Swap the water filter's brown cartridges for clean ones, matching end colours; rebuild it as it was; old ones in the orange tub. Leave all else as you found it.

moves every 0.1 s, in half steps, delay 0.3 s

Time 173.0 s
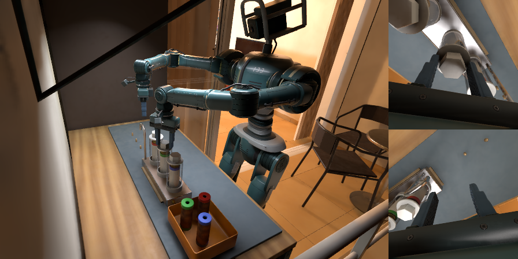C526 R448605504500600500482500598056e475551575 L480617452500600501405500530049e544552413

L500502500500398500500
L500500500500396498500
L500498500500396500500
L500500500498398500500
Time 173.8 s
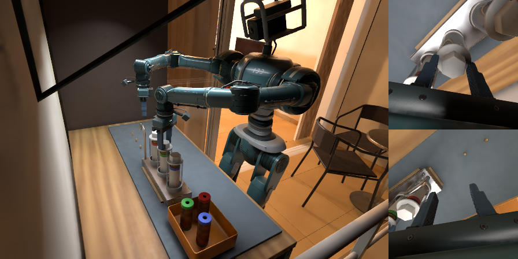C526 R448605504500600500482500598056e475552575 L480617451500600500466500406049e543550413

L500500500500396498500
L500500500500418500500e500486502
L500500500500460500500
L500500500500490500500
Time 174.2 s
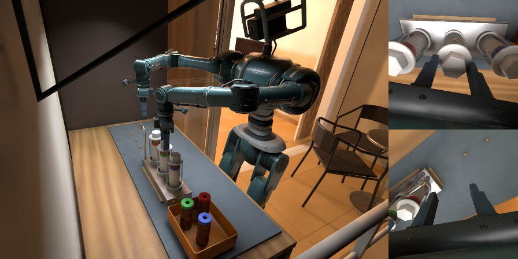C526 R448605504500600500482500598056e475552575 L480617452500600501540501408049e543549414

hold
L500500500500500500460
L500500500500500500460
L500500500500500500460
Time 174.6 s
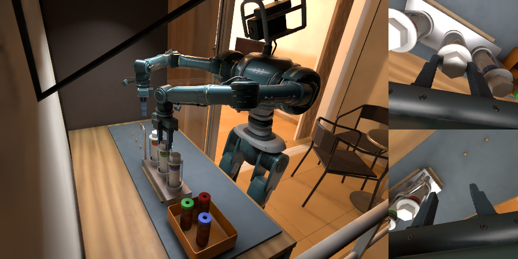C526 R448605504500600500482500598056e475552575 L480617452500600501571500429049e543547414

L500500500500502500463
hold
hold
L498500500500524500500
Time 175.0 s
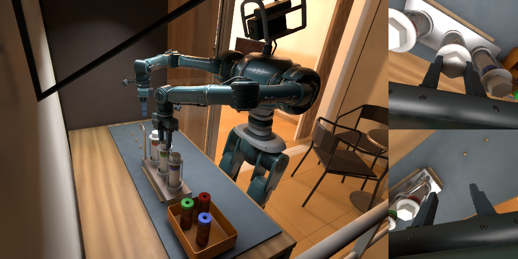C526 R448605504500600500482500598056e475552575 L480617451500600500571500429036e543547414

L498500500500566500500
L498500500500600502500
L500500500500610502500
L500500500500610502500
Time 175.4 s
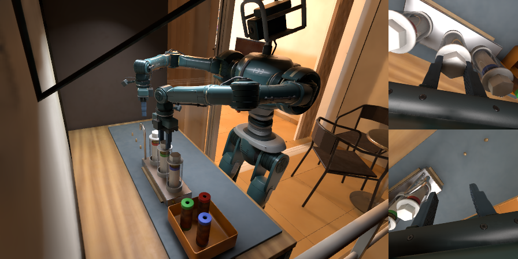C526 R448605504500600500482500598056e475552575 L480617451500600500566500425035e543548414

L498500500502610502500
L498500500502612500500
L500500500502610500500
L500500500502610500500
